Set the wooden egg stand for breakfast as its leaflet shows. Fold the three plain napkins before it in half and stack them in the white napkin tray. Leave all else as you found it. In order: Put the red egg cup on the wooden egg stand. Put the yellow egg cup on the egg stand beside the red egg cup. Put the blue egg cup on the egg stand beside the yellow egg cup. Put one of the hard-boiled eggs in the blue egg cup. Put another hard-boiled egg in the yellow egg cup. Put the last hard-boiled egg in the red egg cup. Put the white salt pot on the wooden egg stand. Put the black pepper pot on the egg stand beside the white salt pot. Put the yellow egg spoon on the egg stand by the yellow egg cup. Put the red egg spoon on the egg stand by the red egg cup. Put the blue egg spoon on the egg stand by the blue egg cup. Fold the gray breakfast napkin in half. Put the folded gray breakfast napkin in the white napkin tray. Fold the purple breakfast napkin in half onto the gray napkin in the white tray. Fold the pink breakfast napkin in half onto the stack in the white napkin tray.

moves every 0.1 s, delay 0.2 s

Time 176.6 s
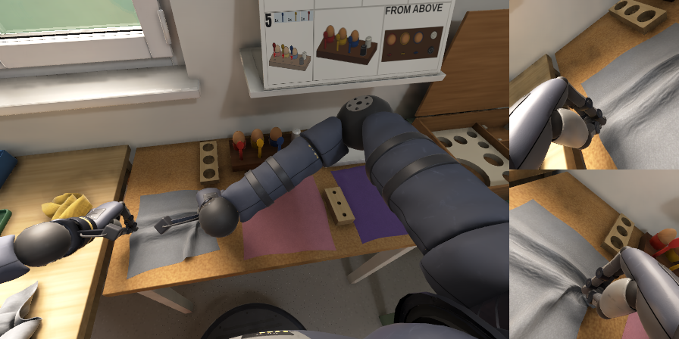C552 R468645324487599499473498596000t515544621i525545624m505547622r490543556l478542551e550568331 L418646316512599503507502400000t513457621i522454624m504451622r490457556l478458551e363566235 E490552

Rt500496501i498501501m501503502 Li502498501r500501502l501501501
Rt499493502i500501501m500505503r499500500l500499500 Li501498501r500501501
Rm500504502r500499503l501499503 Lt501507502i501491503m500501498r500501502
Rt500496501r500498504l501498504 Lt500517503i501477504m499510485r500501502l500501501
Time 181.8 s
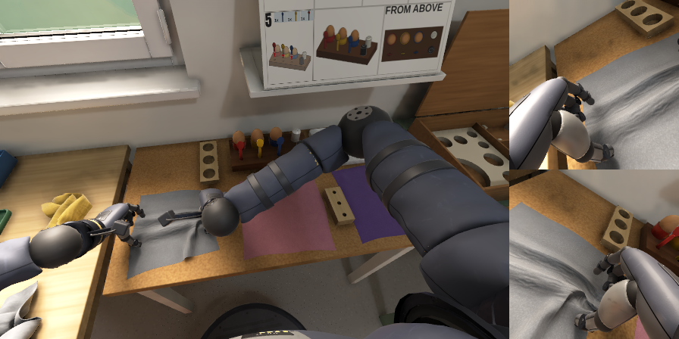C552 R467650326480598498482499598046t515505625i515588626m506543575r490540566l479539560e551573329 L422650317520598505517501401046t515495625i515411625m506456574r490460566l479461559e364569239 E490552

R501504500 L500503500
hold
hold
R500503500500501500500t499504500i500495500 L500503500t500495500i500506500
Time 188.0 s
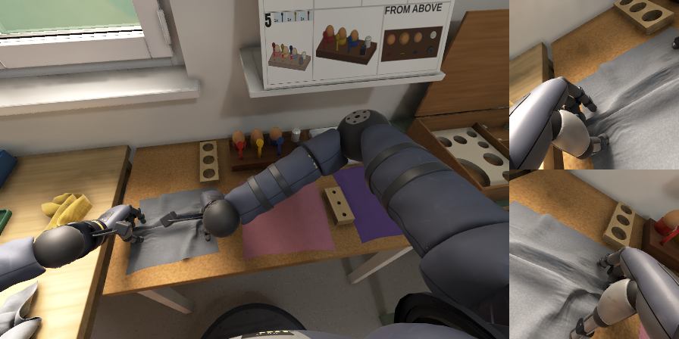C552 R467652326479598496483500599072t515487623i515606624m506544574r490540566l479539559e551574329 L422651317521598503517500401024t515480624i515426625m506456574r490460566l479461560e364569240 E490552

Ri500501500
Lt500498500
L499502500
L499501500
Lt499499500
hold
Lt499500500
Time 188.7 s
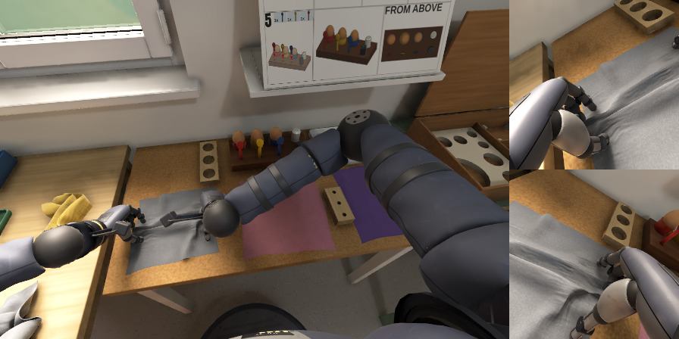C552 R467652326479598496483500599072t515488623i515605624m506544574r490540566l479539559e551574329 L422651317521598503517500401024t515480624i515425625m506456574r490460566l479461560e364569239 E490552

Li500501500
hold
Rt500500499 Lt499501500
Rt500499499 L500501500
Rt500499500
Rt500500501 Lt498501500
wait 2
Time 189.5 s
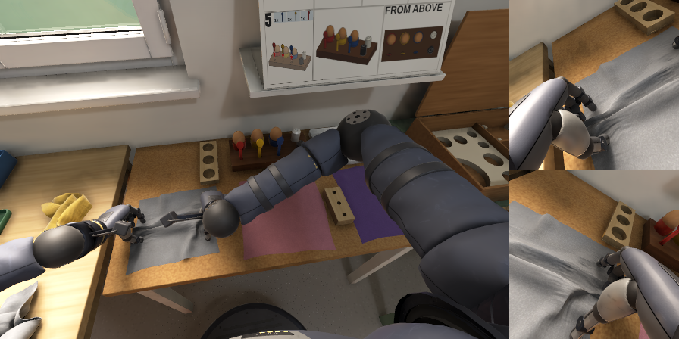C552 R467652326479598496483500599072t515487622i515605624m506544574r490540566l479539559e551574329 L422651317521598503517500401025t515480624i515425625m506456574r490460566l479461560e364569239 E490552

Rt500501500
Lt498502500
hold
hold
Ri499502499 L500501500499500500500
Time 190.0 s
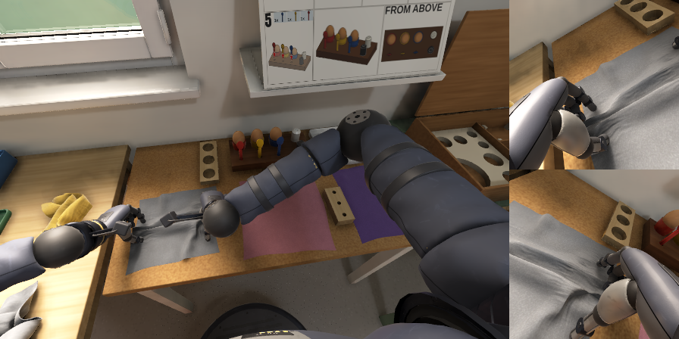C552 R467652326479598496483500599072t515487622i515605624m506544574r490540566l479539559e551574329 L422651317521598503517500401025t515481624i515425625m506456574r490460566l479461560e364569239 E490552

L500501500498500500500
L500501500498500500500t499502500
hold
Ri500502499 Lt501500500
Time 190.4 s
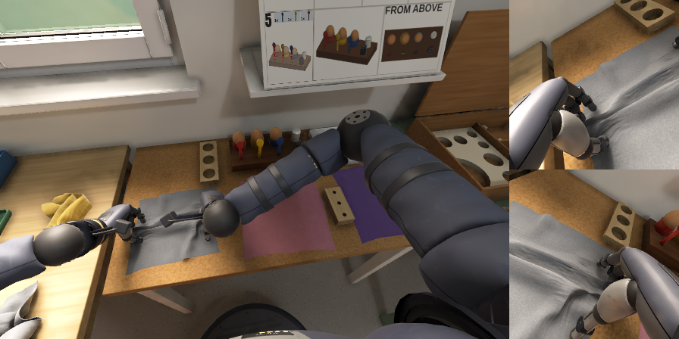C552 R467652326479598496483500599072t515487622i515605624m506544574r490540566l479539559e551574329 L422651317521598502517498402026t514482624i515425625m506456574r490460566l479461560e364569240 E490552

Lt501499500
Lt501499500
hold
Ri500503499
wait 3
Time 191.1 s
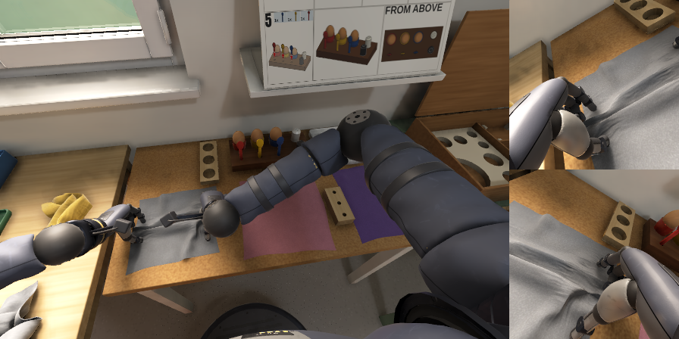C552 R467652326479598496483500599072t515487622i515606623m506544574r490540566l479539559e551574329 L422651317521598502517498402026t515482624i515425625m506456574r490460566l479461560e364569240 E490552

Ri500499500 Li500501501
hold
hold
hold
hold
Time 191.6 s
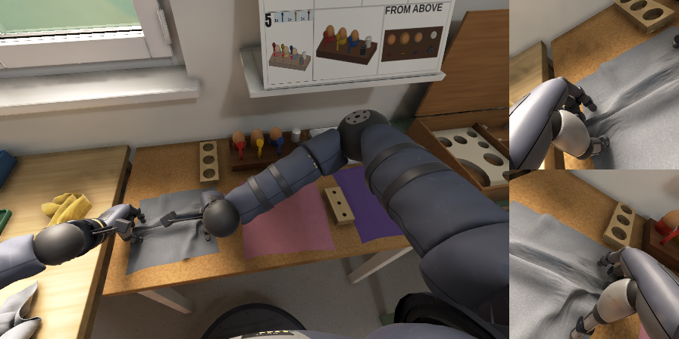C552 R467652326479598496483500599072t515487622i515606623m506544574r490540566l479539559e551574329 L422651317521598502517498402026t515482624i515425626m506456574r490460566l479461560e364569240 E490552

hold
Li500500499
Rt500501500
hold
hold
Rt500499499
Rt500500501
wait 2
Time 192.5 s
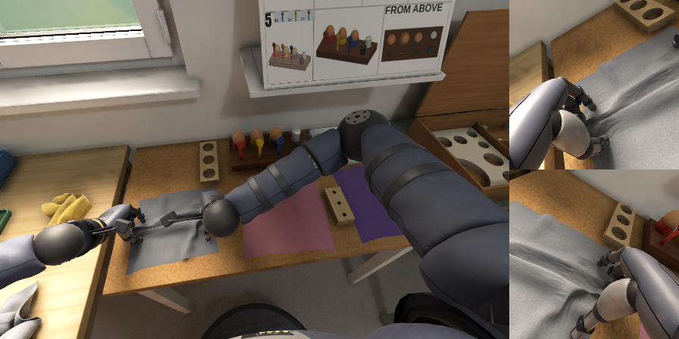C552 R467652326479598496483500599072t515487622i515606623m506544574r490540566l479539559e551574329 L422651317521598501517498402026t515482624i515425625m506456574r490460566l479461560e364569240 E490552

hold
Li500500501
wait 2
Rt500502501
hold
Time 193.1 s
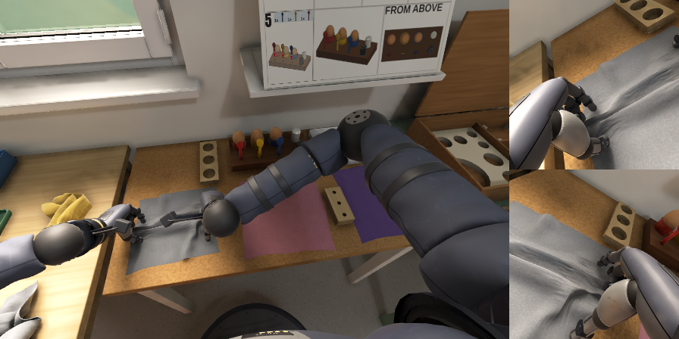C552 R467652326479598496483500599073t515487623i515606623m506544574r490540566l479539559e551574329 L422651317521598502517498402026t515482624i515425626m506456574r490460566l479461560e364569240 E490552

hold
hold
hold
Li500500499
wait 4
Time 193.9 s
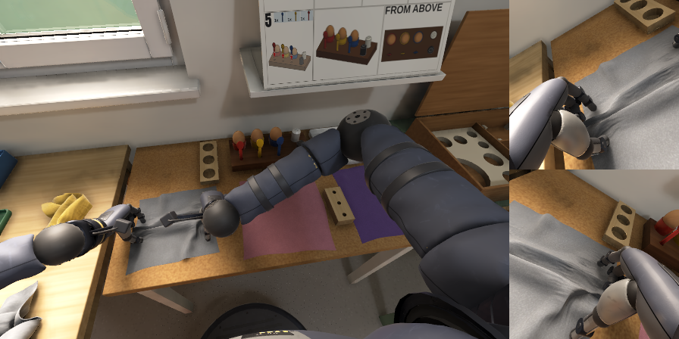C552 R467652326479598496483500599072t515487623i515606623m506544574r490540566l479539559e551574329 L422651317521598501517498402026t515482624i515424625m506456574r490460566l479461560e364569240 E490552

hold
Rt500502501 Li500501501
hold
hold
Rt500502500
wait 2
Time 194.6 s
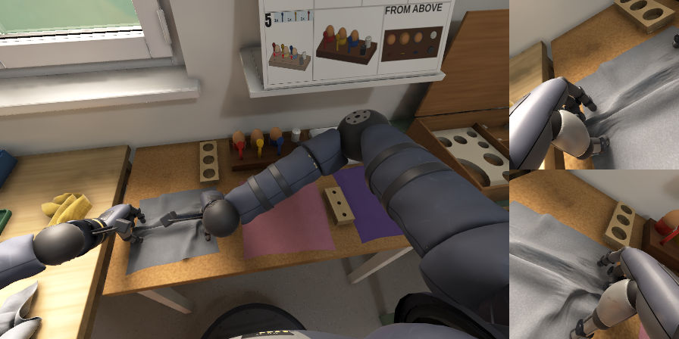C552 R467652326479598496483500599072t515488623i515606623m506544574r490540566l479539559e551574329 L422651317521598502517498402026t515482624i515425626m506456574r490460566l479461560e364569240 E490552

L500501500500500500500
L500501500501500500500
Rt500501501
hold
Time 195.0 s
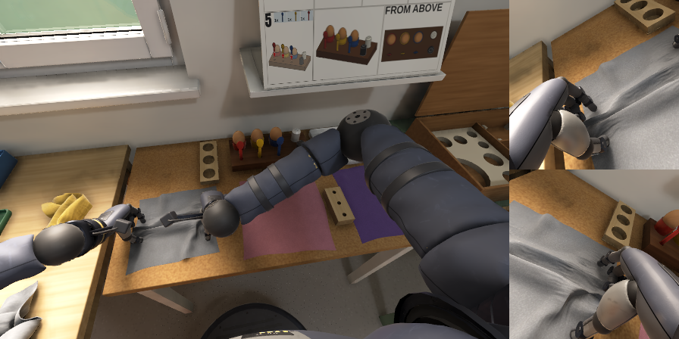C552 R467652326479598496483500599071t515489623i515606623m506544574r490540566l479539559e551574329 L422651317521598503517499402026t515482624i515425626m506456574r490460566l479461560e364569240 E490552

L500501500
hold
Rt499500500 Lt501496500i504498499
Lt502490500i504507499
Li504508500
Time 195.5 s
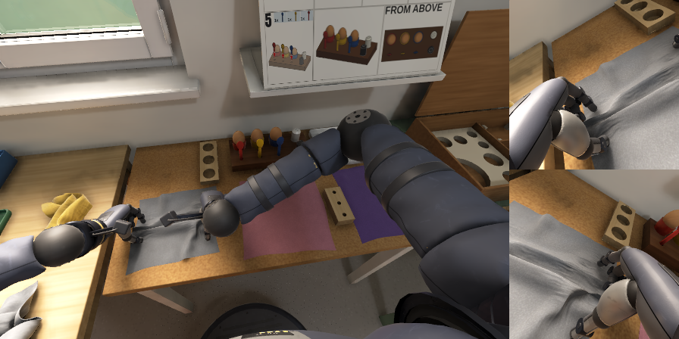C552 R467652326479598496483500599071t515489623i515606623m506544574r490540566l479539559e551574329 L422651317521598503517499402026t515482624i515425626m506456574r490460566l479461560e364569239 E490552

Rt500499500 Lt502485500i503506501
Lt502483498i502506500
Rt500498500 Lt502484498i501504500
Lt500498499
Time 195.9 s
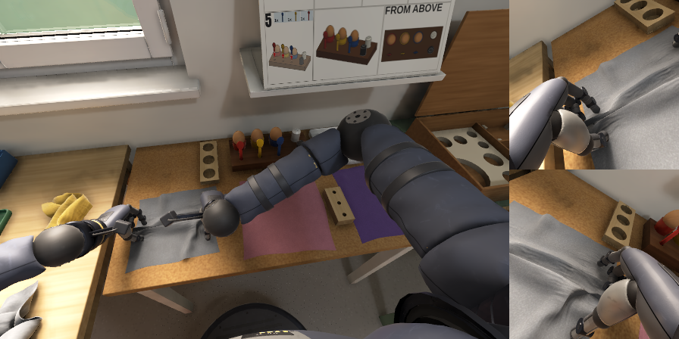C552 R467652326479598496483500599071t515489623i515606623m506544574r490540566l479539559e551574329 L422651317521598502517499402013t516472625i521432626m506456574r490460566l479461560e364569240 E490552

L500500500t499506501
Lt499508501
Ri500499501 Lt499506501i500499500
hold
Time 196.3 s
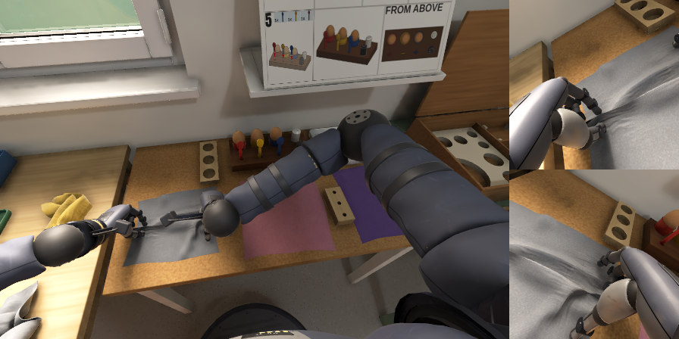C552 R467652326479598496483500599072t515487623i515606623m506544574r490540566l479539559e551574329 L422651317521598502517499402005t517466624i521436626m506456574r490460566l479461560e364569239 E490552

hold
hold
Lt500496500i500504500
Lt501488499i500511497
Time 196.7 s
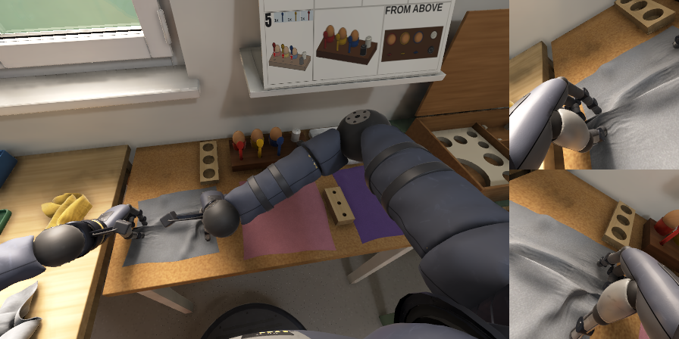C552 R467652326479598496483500599072t515487623i515606624m506544574r490540566l479539559e551574329 L422651317521598502517499402008t517469624i521435626m506456574r490460566l479461560e364569239 E490552

Lt501487499i500511497
Lt501486498i500511496
Lt501493499i500509497
Lt500496499i499509497
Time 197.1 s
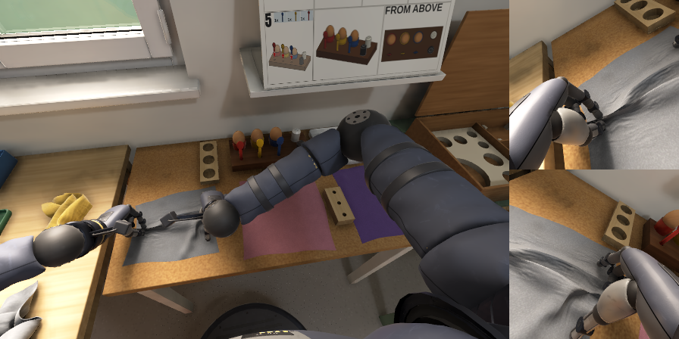C552 R467652326479598496483500599072t515487623i515606624m506544574r490540566l479539559e551574329 L422651317521598502517499402000t517460625i521444623m506456574r490460566l479461560e364569239 E490552

Rt500501500
Lt501497498i499510496
Ri501500500 Lt501497498
hold
Rt500500501
hold
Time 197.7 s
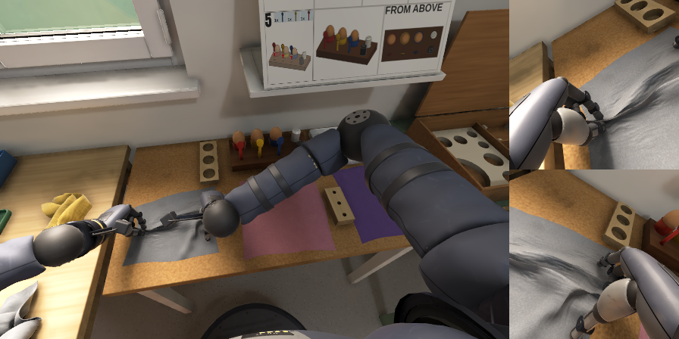C552 R467652326479598496483500599072t515488622i515606624m506544574r490540566l479539559e551574329 L422651317521598502517499402000t517462624i522447623m506456574r490460566l479461560e364569239 E490552

hold
hold
Ri500499500
hold
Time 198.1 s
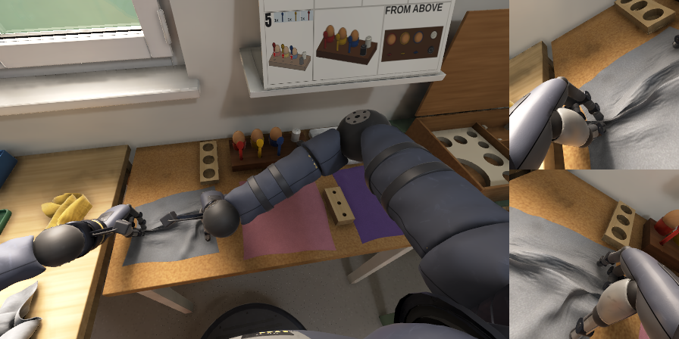C552 R467652326479598496483500599072t515487623i516605624m506544574r490540566l479539559e551574329 L422651317521598502517499402000t517462624i522448623m506456574r490460566l479461560e364569239 E490552

hold
Ri499500500
hold
Rt500501500
Rt500502500
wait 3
Rt499499499
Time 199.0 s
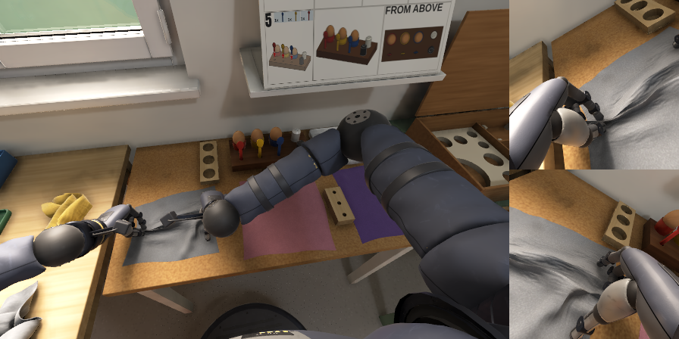C552 R467652326479598496483500599071t515488622i515605624m506544574r490540566l479539559e551574329 L422651317521598502517499402000t517462624i522448623m506456574r490460566l479461560e364569239 E490552

Rt499496498
Rt499497499
Rt500500501i500499500
Rt501502502
Ri500497501
Ri501496501
